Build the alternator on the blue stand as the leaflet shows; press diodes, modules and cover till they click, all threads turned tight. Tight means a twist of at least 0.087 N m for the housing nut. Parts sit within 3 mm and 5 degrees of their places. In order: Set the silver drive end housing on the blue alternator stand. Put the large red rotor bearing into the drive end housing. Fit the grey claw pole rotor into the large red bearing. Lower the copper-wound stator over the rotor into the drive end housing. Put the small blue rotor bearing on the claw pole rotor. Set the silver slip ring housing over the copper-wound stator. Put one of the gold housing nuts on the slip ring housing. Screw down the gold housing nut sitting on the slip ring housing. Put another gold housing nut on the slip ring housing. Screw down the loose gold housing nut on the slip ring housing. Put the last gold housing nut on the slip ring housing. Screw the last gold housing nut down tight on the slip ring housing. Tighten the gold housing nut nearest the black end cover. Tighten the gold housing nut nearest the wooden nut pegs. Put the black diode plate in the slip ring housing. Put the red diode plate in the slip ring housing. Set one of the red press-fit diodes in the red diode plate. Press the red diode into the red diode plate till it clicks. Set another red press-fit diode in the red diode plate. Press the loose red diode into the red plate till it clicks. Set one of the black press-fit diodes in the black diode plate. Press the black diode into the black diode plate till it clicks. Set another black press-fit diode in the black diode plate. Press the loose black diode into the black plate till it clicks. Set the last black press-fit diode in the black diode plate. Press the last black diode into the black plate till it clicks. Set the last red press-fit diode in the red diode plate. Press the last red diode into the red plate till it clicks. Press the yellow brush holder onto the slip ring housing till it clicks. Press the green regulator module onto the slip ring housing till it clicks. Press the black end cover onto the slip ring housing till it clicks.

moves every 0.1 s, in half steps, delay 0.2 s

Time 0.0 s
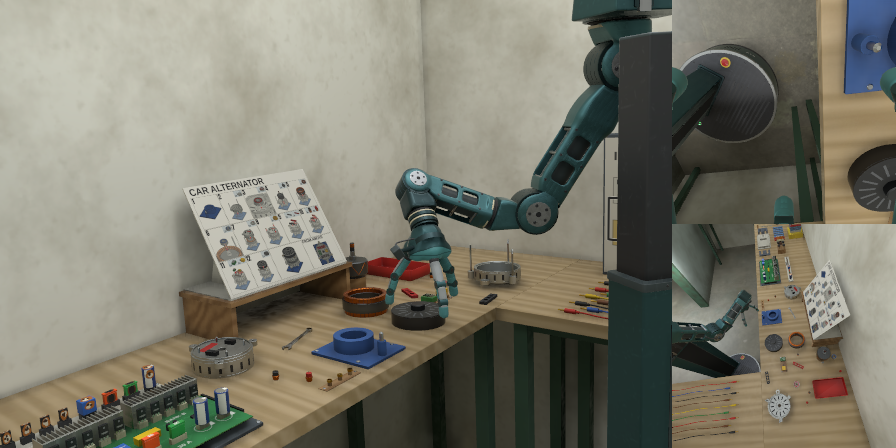C510 R544600587500600500478500598148t500416653i573542653m427542653e604560604

hold
R494492502500502506500
R485480504502508516500
R473460507503514528500
R464438512503518541500
R461420517504522546500
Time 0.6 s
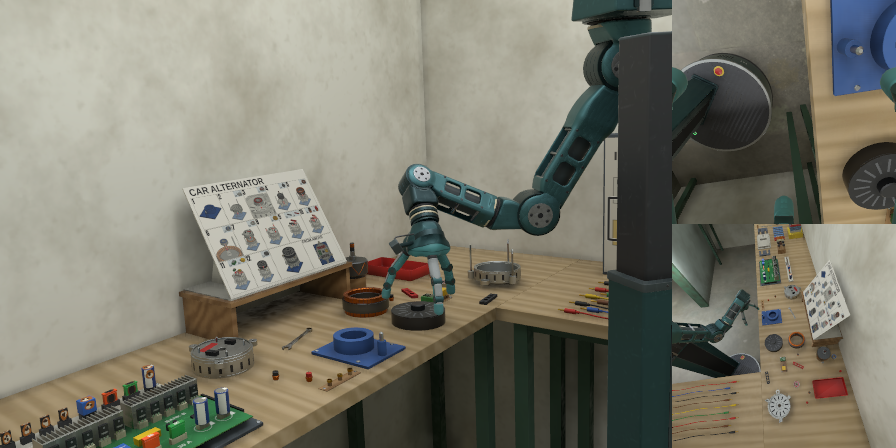C510 R540596587488599501484497599148t500416653i573542653m427542653e606561604

R463412518504522546500
R468408521502522545500
R471406524501522543500
R474406526502520539500
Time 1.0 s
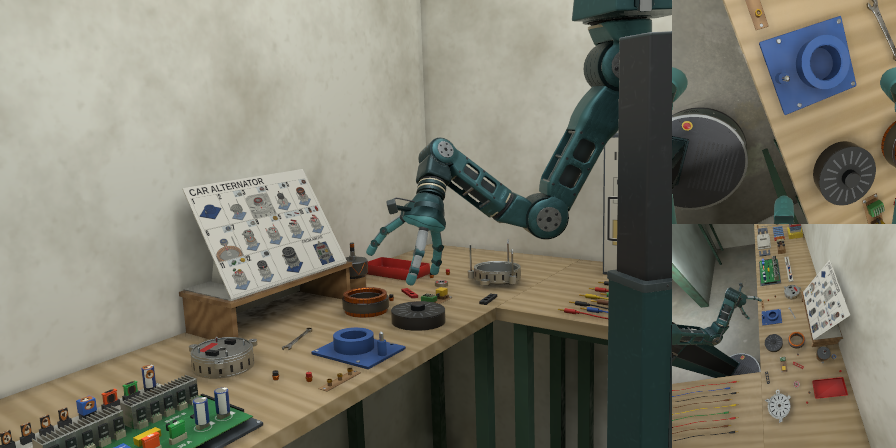C510 R531577592456589508502492600148t500416653i573542653m427542653e610563604

R476406527502520537500
R477404531503522532500
R476406533502522529500
R470410535502522524500
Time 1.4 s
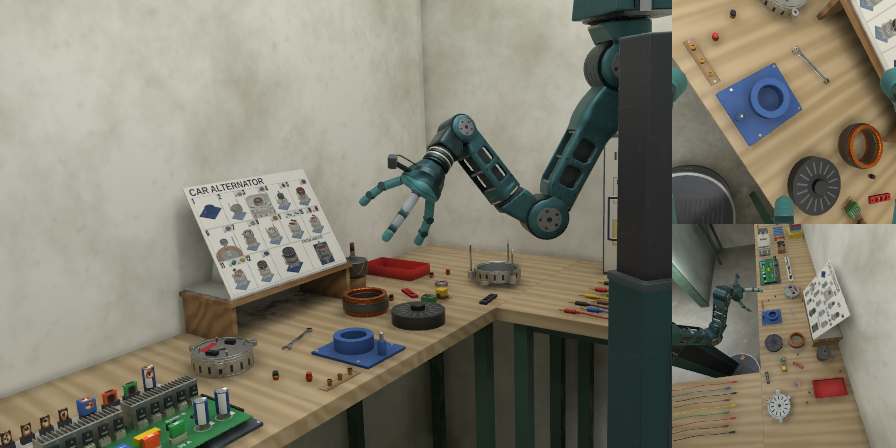C510 R526555598435574518520494598148t500416653i573542653m427542653e609562604

R463412539503522520500
R455416541503522512500
R448422545503524503500
R444428544503524495500
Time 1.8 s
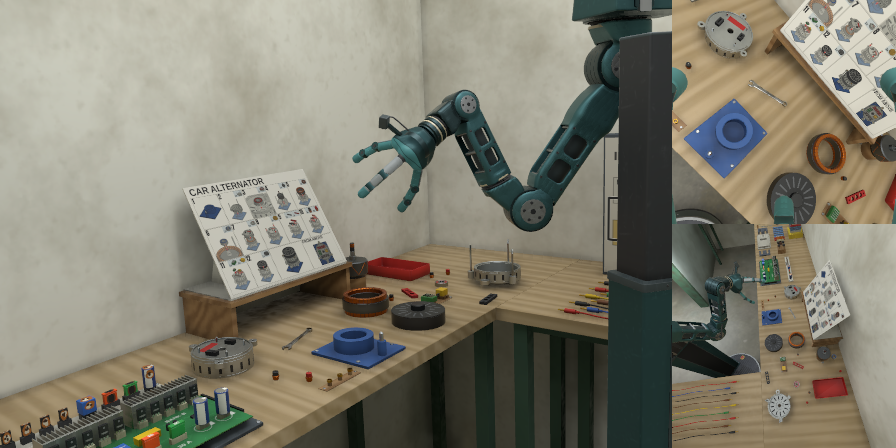C510 R517536607429564530537497593148t500416653i573542653m427542653e598555605

R443434542503522487500
R456446535504518484500
R471460524502512485500
R485476512502506491500
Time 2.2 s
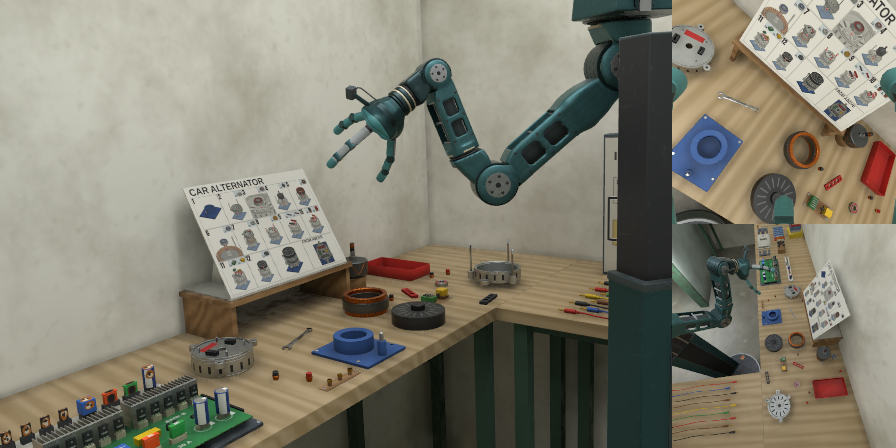C510 R506522616440568542551491586148t500416653i573542653m427542653e581539606

R495490505501502498500
hold
R502500499
hold
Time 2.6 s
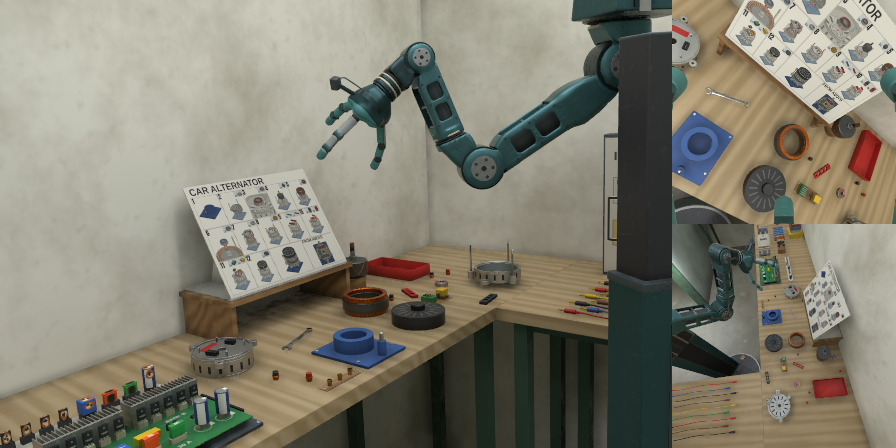C510 R504519618445570545553488584148t500416653i573542653m427542653e577534606

R490502492501492498500
R477504483503482495500
R460506467504464493500
R443510449503448489500
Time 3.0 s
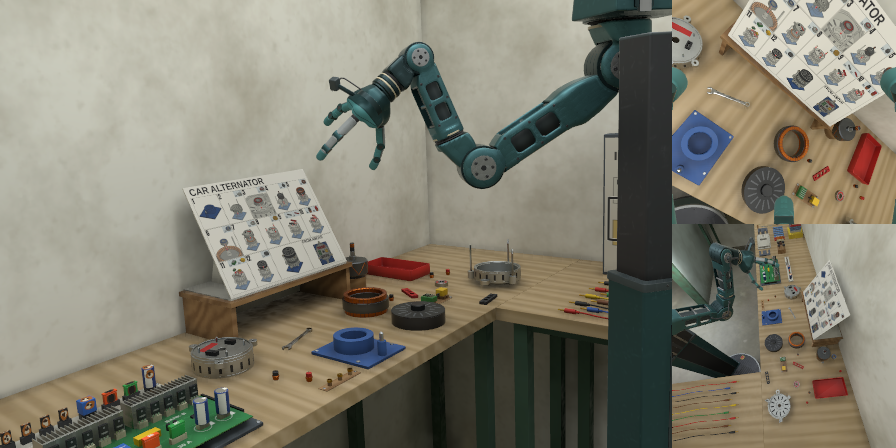C510 R502519616443571542547486587148t500416653i573542653m427542653e576533606

R435510435499436490500
R436508426494430493500
R447500419487428497500
R460492413479430499500
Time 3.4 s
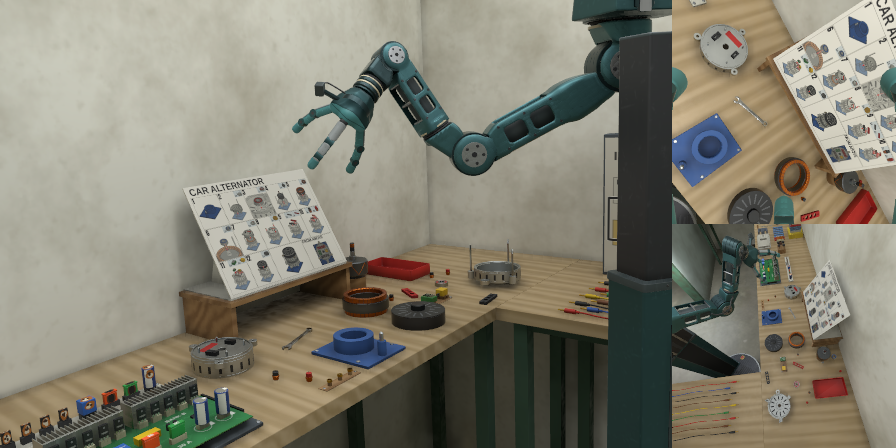C510 R489522602436575515504484599148t500416653i573542653m427542653e571524608

R473480416472434503500
R483470422465440509500
R490466439467454509500
R495470460475470507500
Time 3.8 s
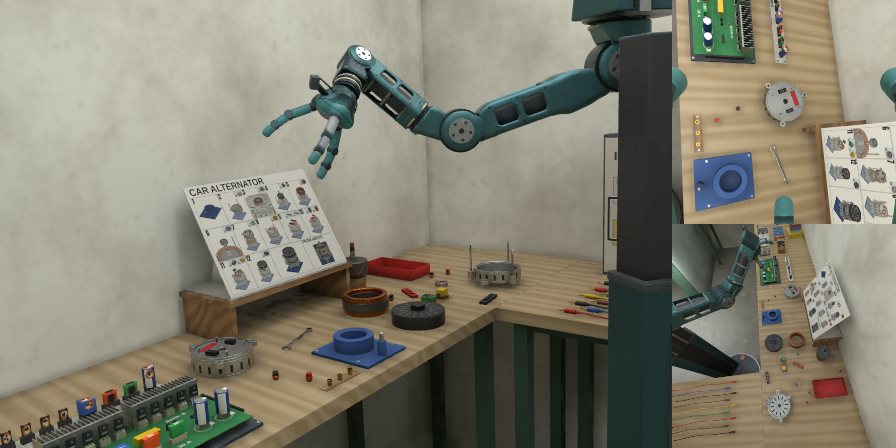C510 R482518582438572469456502590148t500416653i573542653m427542653e566511611

R498480478483484505500
hold
R501498498
hold
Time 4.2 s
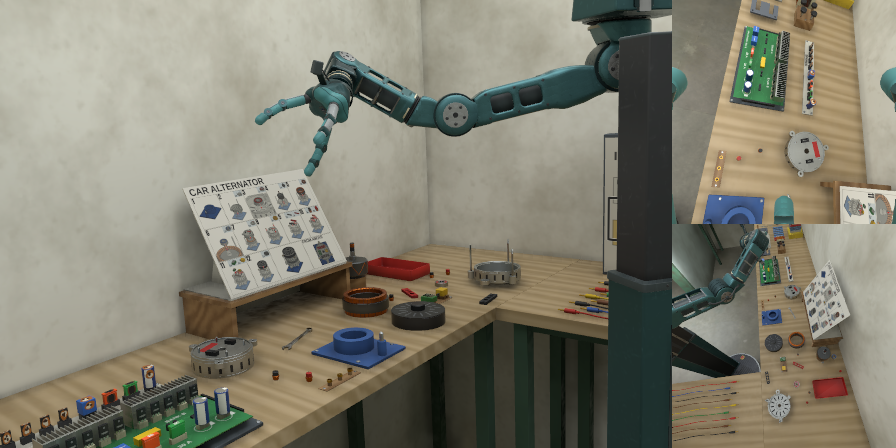C510 R481513576441564451444511582148t500416653i573542653m427542653e565506612

hold
R499508513502504501500
R501518533503510503500
R506528561503518503500
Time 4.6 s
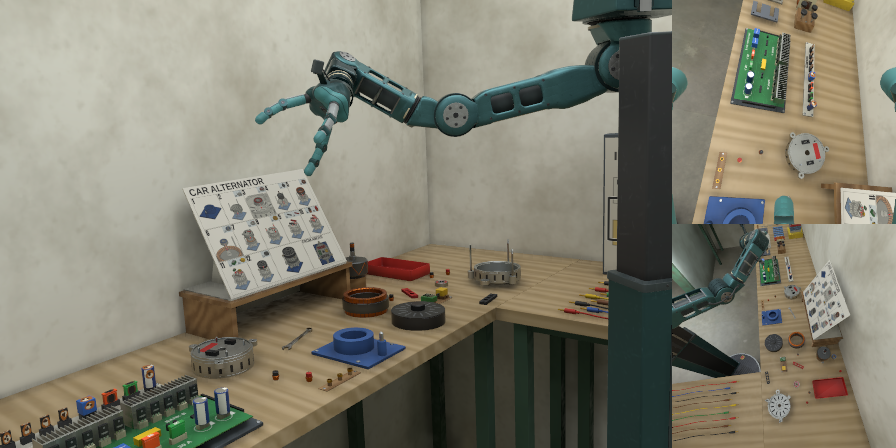C510 R481514577441564452445511583148t500416653i573542653m427542653e565507613

R511538586504526505500
R519544601504532507500
R528544604502536506500
R536542602501536504500
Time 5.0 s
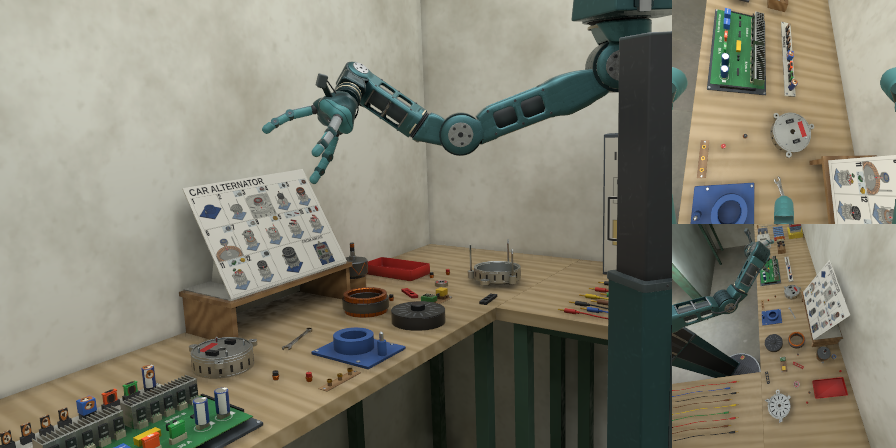C510 R483522594430563465460506591148t500416653i573542653m427542653e571521619

R544540600501536504500
R551538598501538504500
R557536596501538502500
R563532595498538501500
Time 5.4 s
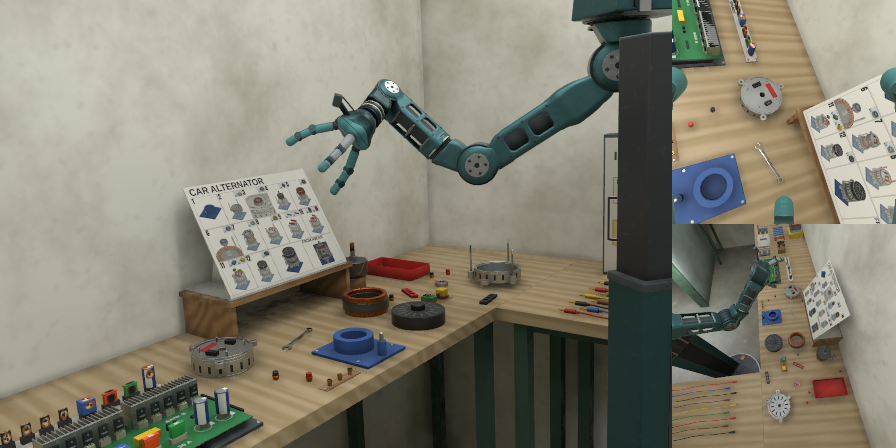C510 R492530617422561486487505599148t500416653i573542653m427542653e584538626

R568530591496538501500
R572530588496540499500
R573530586494540500500
R575528585491542498500
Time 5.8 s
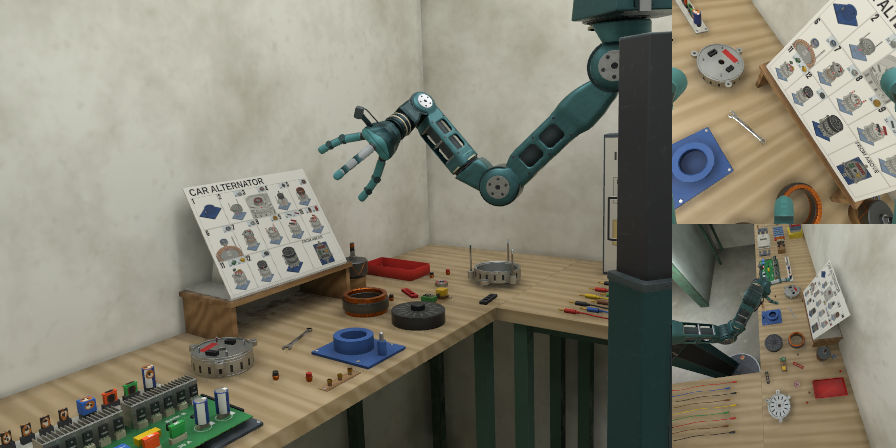C510 R507537638421560508516508598148t500416653i573542653m427542653e597550629

R576528583491542496500
R578528582491542496500
R580528580489542497500
R580530580487544497500
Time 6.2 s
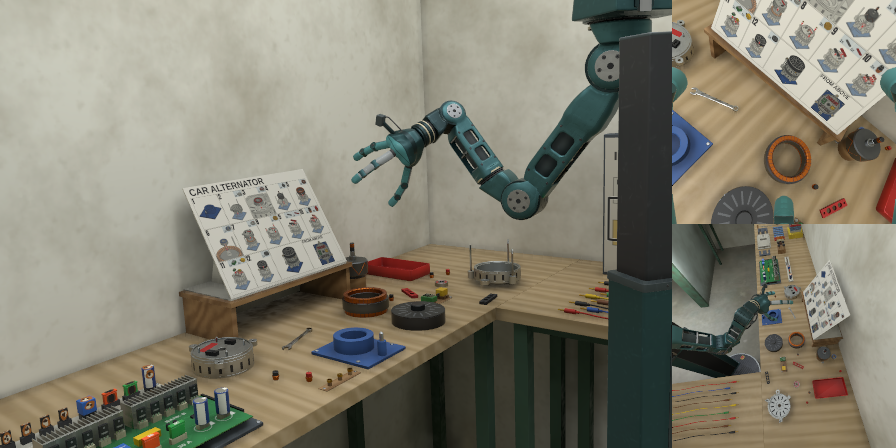C510 R524543657427563528546514588148t500416653i573542653m427542653e610558630

R578532580484546496500
R578534580482544495500
R577536578480544495500
R575540579480546495500
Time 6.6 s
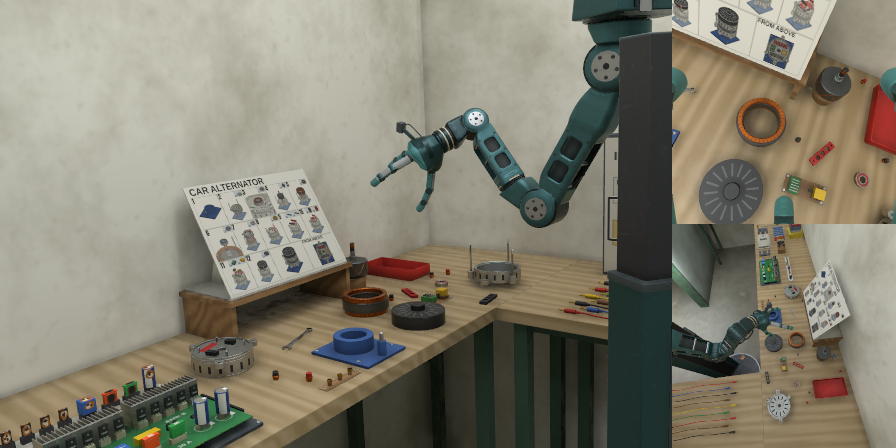C510 R541550675441569542572522566148t500416653i573542653m427542653e621563631

R575542579480546495500
R575546577478544494500
R575548577476544494500
R573552578476544494500
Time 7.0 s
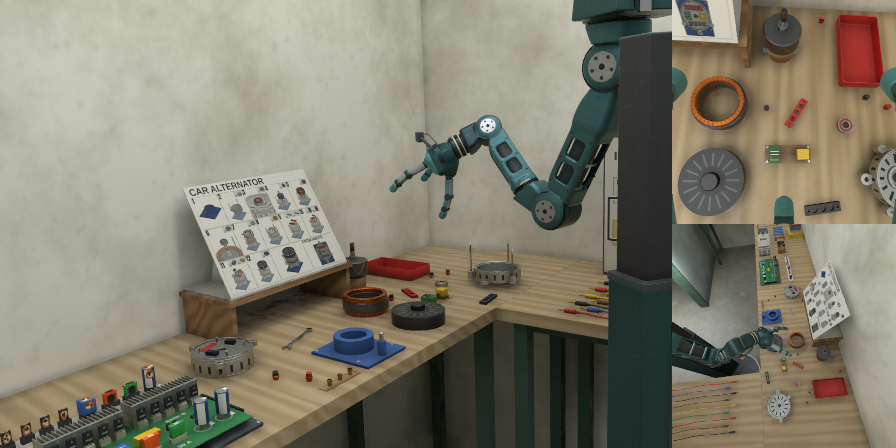C510 R558560692459578546590527534148t500416653i573542653m427542653e627564632

R572554576476542494500
R573556571474542495500
R577558568474542495500
R579560568473542493500
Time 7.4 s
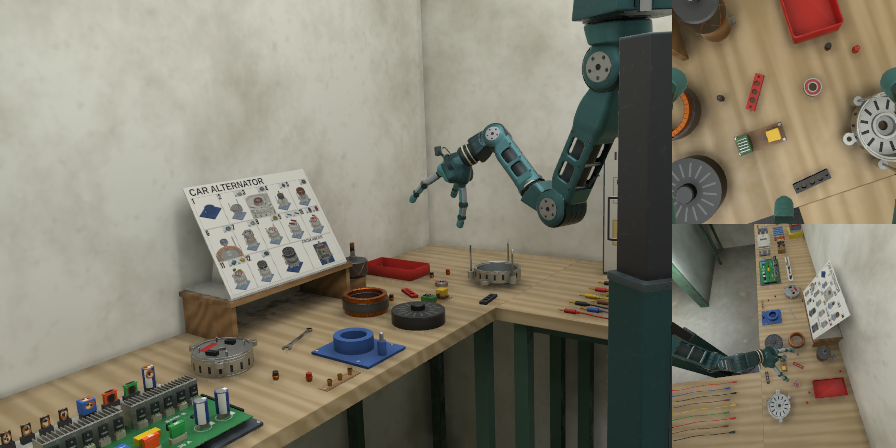C510 R575572709476588540596527498148t500416653i573542653m427542653e631563637

R580560565471542493500
R580562559469542494500
R583562554469542494500
R583560548471540493500
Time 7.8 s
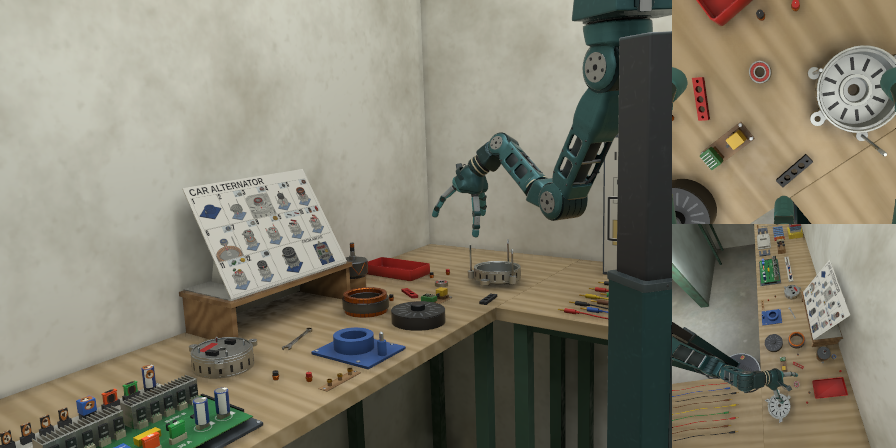C510 R593586722491597524591518463148t500416653i573542653m427542653e634560645

R581554540472536495500
R568544527476530496500
R546530517484522496500
R525516508493512496500
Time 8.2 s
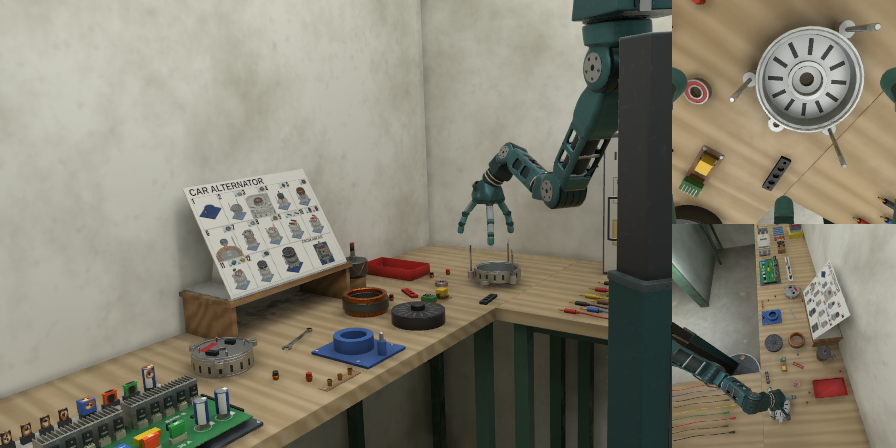C510 R610598731498600504578504437148t500416653i573542653m427542653e638555654

R509504504498504499500
hold
hold
R499504498
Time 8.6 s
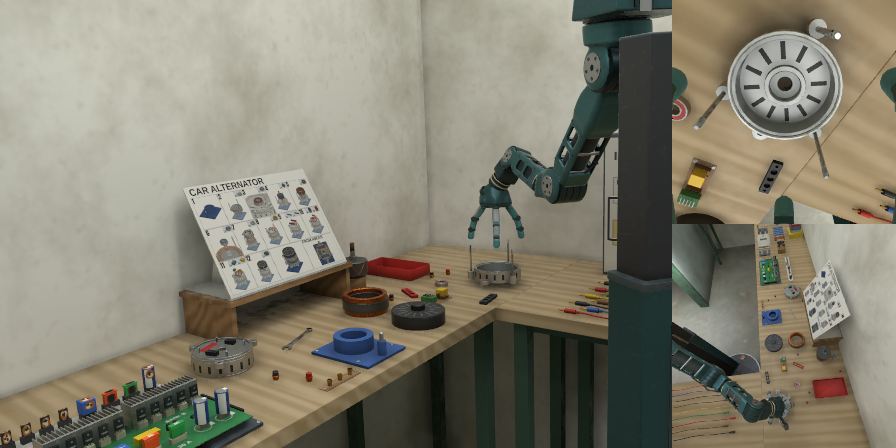C510 R613600732500600500574500433148t500416653i573542653m427542653e639553656

R500520500
R500538500
R502554499
R502562499
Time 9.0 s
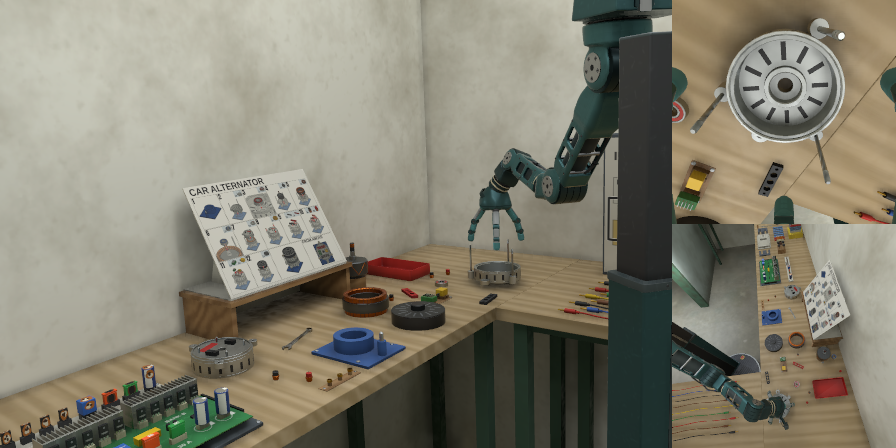C510 R613604732500600500574500433148t500416653i573542653m427542653e639554655

R500560500
R500556500
R500546500
R501534502
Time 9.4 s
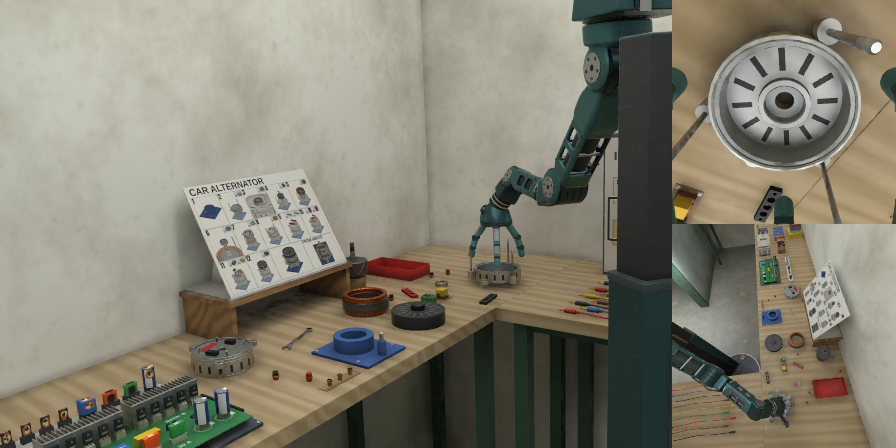C510 R614618731500600500574500433148t500416653i573542653m427542653e639554655

R501526502
R501522498
R501514498
hold
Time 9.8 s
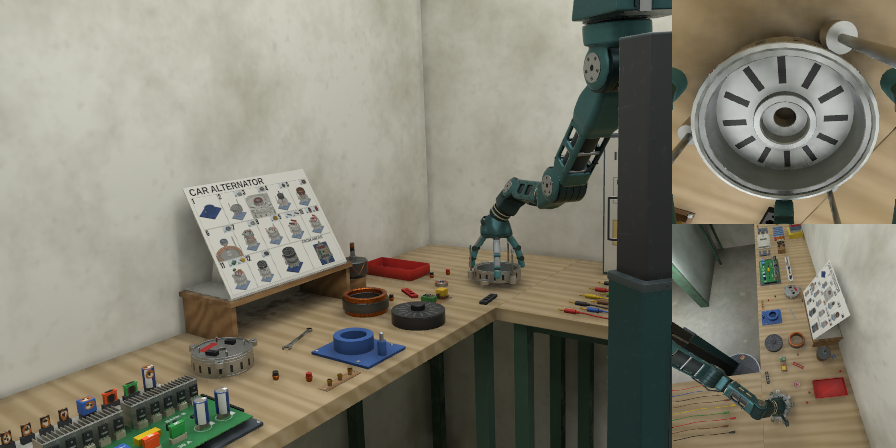C510 R614624732500600500574500433148t500416653i573542653m427542653e639553656

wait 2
Rt500505500i496498500m504498500
hold
Ri496498500m504498500
Rt500503500i496498500m504498500
Rt500503500i496498500m504498500
Rt500503500i496498500m504498500
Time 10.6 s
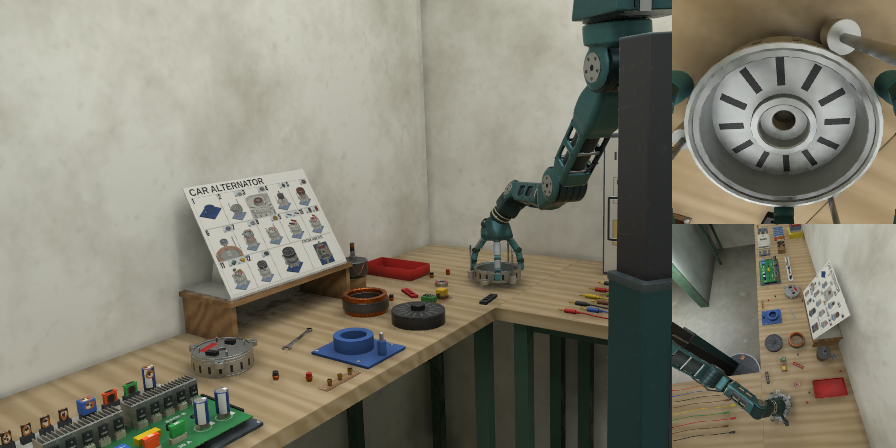C510 R614625731500600500574500433141t500421653i568539653m432539653e639553656

Rt500503500i497498500m503498500
Rt500503500i501500500m503498500
Rt500503500m503498500
Rt500507502i488493502m511494502
Rt500527502i463479500m535480500
Rt500545498i442467490m557467490
R498494499499498498500t500550496i438464486m562464485
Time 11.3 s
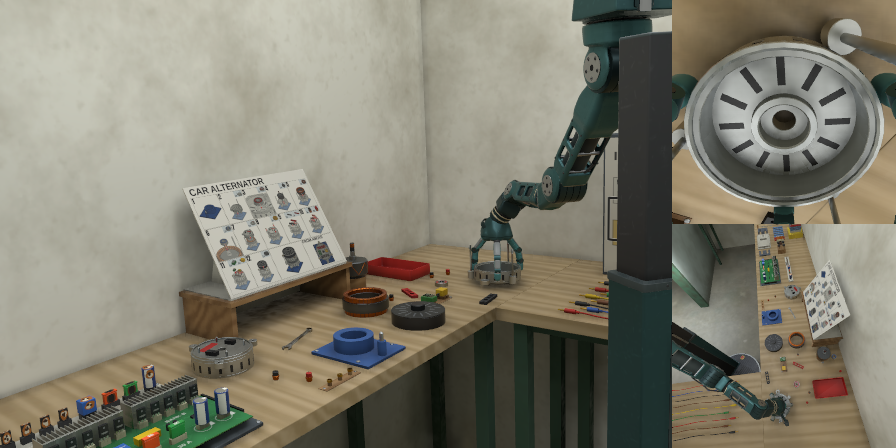C510 R614625731500600500574500433131t500426653i564537653m437536653e639553656

R495480497499496498500
R482470486500488500500
R461464471502476501500
R441464450500462500500
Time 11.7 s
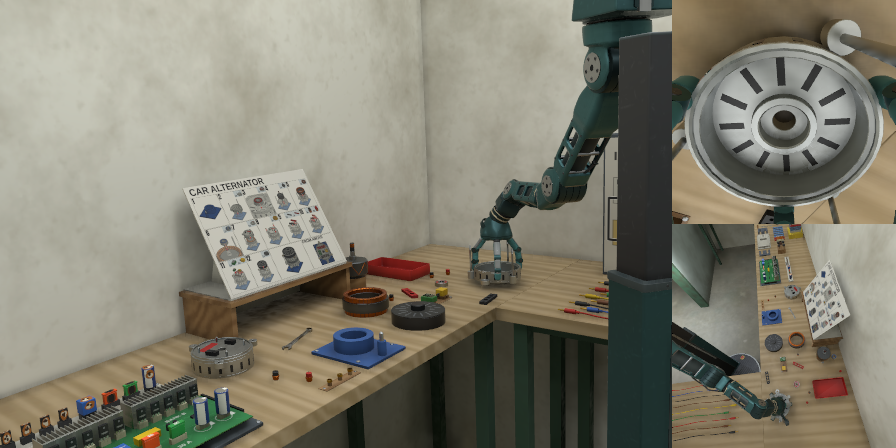C510 R613623731500600500576499435128t500428653i563536653m438536653e638554655

R424456436500450500500
R415456430500444500500
R414462426500442500500
R414466428498442501500
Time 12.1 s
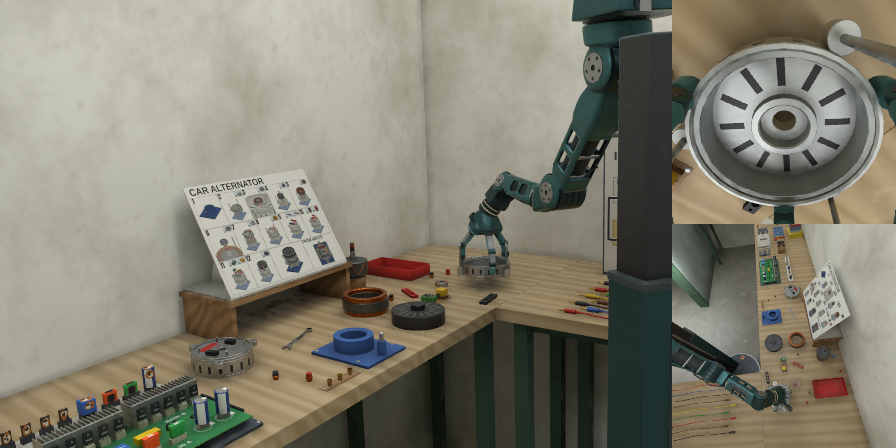C510 R599615719500600500592500461128t500428653i563536653m438536653e634558648

R412466427498442501500
R412464427498442501500
R414466426498442501500
R417468429499444502500
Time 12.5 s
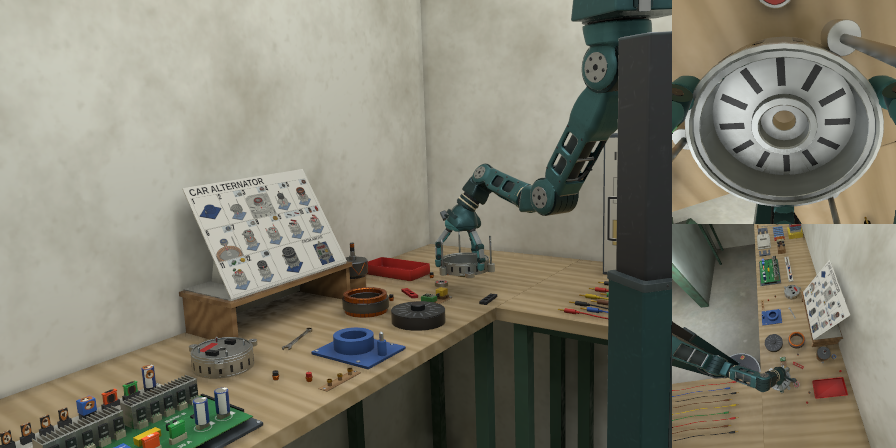C510 R580609703501600500600499504128t500428653i563536653m438536653e626558645

R422468434499448502500
R436474447498458501500
R457480462500470500500
R478486479500484500500
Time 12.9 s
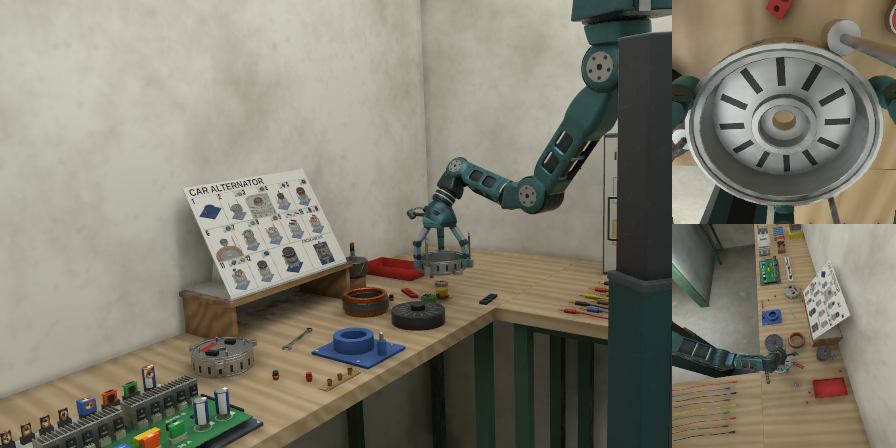C510 R563603688500600500590500544128t500428653i563536653m438536653e617555644

R492492492
R499494498
Ri438465486m561463485
Ri438465486m561463485
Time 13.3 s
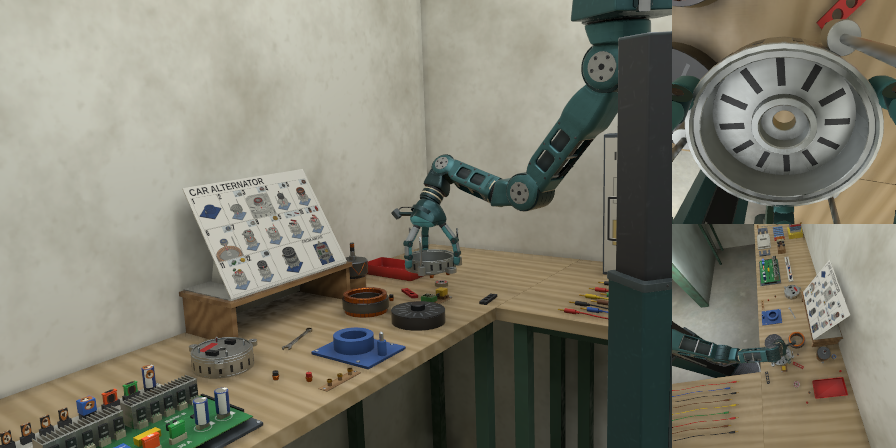C510 R558602684501600500585499553128t500428653i563536653m438536653e615554644

Ri438465486m561463485
Ri438465486m561463485
Ri438465486m561463485 B500500494
Ri438465486m561463485 B500500484
Ri438465486m561463485 B500500472
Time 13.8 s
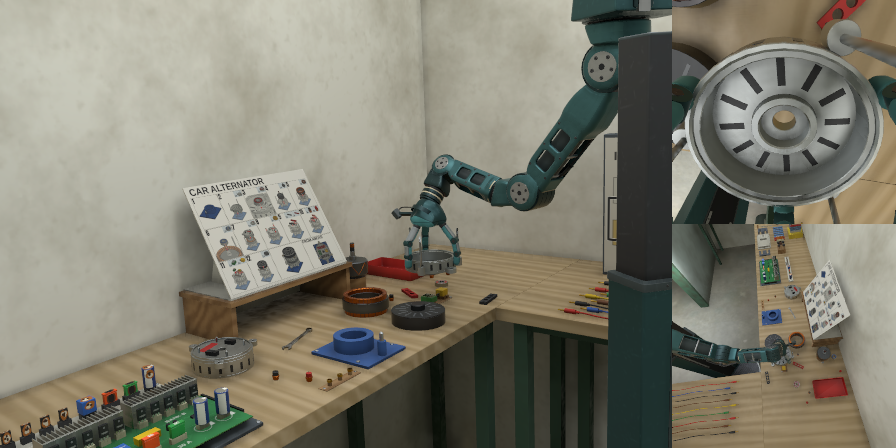C510 R558602685501600500585499553128t500428653i563536653m438536653e615554644

Ri438465486m561463485 B500500461
R504494501i438465486m561463485 B500500451
Ri438465486m561463485 B500500442
Ri438465486m561463485 B500500435
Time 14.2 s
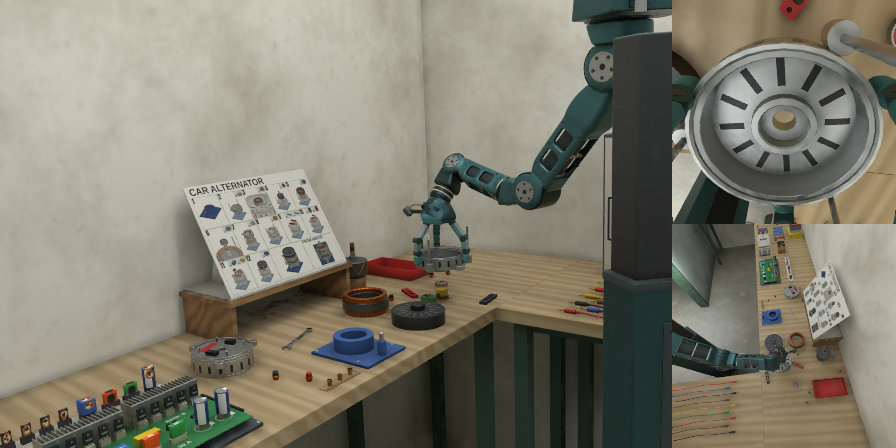C510 R570602695501600500590499543128t500428653i563536653m438536653e622554648

R502494499i438465486m561463485 B500500429
Ri438466486m561463485 B500500426
R502494499i438466486m561462485 B500500423
Ri438466486m561462485 B500500422
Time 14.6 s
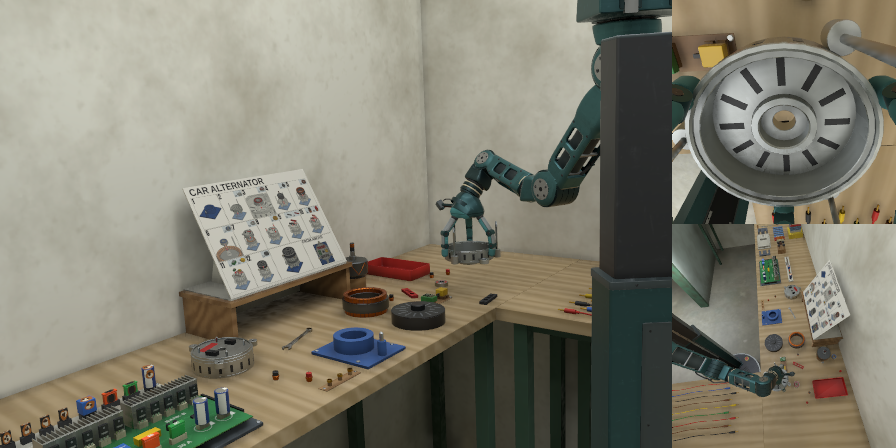C510 R595602710501600500597499523128t500428653i563536653m438536653e636554653

Ri438466486m561462485 B500500422
Ri438466486m561462485 B500500425
Ri438466486m561462485 B500500430
Ri438466486m561462485 B500500436
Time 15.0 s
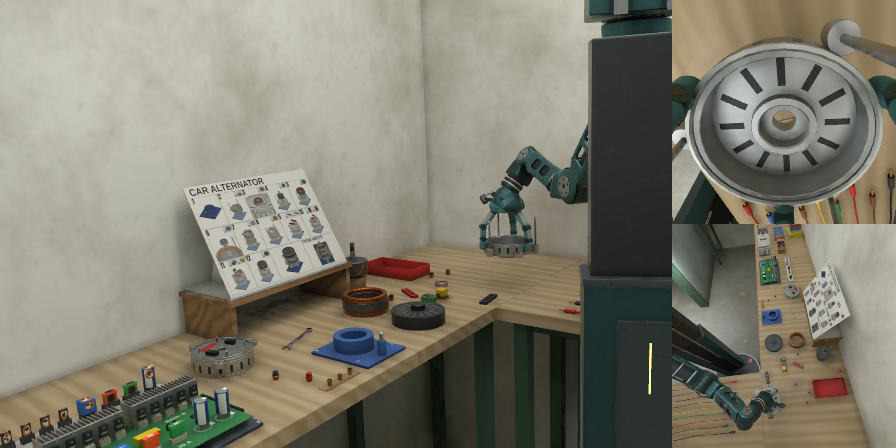C510 R626602719501600500600499500128t500428653i563536653m438536653e652554655

Ri438466486m561462485 B500500443
Ri438466486m561462485 B500500452
Ri438466486m561462485 B500500462
R498496499i437466486m561462485 B500500473
